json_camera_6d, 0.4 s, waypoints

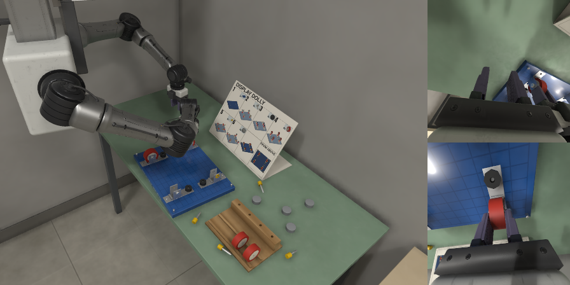R -120 -23 1538, -6 77 63, -54 -56 63, 25. L -179 -187 1633, -6 77 63, 76 45 -48, 36. Base. Camera 1052, 6 -77 -63
{"right": {"position": [-0.120, -0.023, 1.538], "rotation": [-0.840, 0.304, -0.450, -0.540, -0.558, 0.630], "gripper": 0.025}, "left": {"position": [-0.179, -0.187, 1.633], "rotation": [0.651, -0.453, 0.609, 0.757, 0.448, -0.476], "gripper": 0.036}, "base": [0.000, 0.000, 0.000]}

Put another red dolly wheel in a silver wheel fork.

{"right": {"position": [-0.120, -0.026, 1.535], "rotation": [-0.846, 0.301, -0.441, -0.530, -0.568, 0.630], "gripper": 0.036}, "left": {"position": [-0.180, -0.187, 1.633], "rotation": [0.650, -0.454, 0.610, 0.758, 0.447, -0.475], "gripper": 0.036}, "base": [0.000, 0.000, 0.000]}
